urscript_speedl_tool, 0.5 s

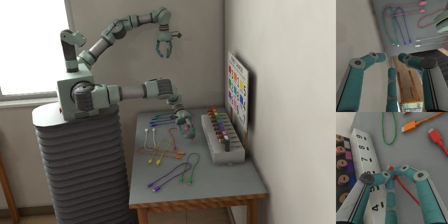R 67 849 1649, 33 65 -69, -27 76 58, 4, tips 0 -3 144, 13 4 145, -14 4 145. L -46 496 2044, 0 100 0, 37 0 -93, 30, tips 0 23 147, 20 -11 147, -20 -11 147. Camera 902, -3 39 92, 100 7 0

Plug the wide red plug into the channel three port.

speedl(in_tool([-0.066, 0.053, -0.074, 0.03, -0.95, -0.76]), a=5) # right
rq_move(255) # right
set_thumb([0.000, 0.000, 0.000]) # right
set_index([-0.002, 0.000, -0.002]) # right
set_middle([0.000, 0.000, 0.000]) # right
speedl(in_tool([0.000, 0.000, 0.000, 0.00, 0.00, 0.00]), a=5) # left
rq_move(200) # left
set_thumb([0.000, 0.000, 0.000]) # left
set_index([0.000, 0.000, 0.000]) # left
set_middle([0.000, 0.000, 0.000]) # left
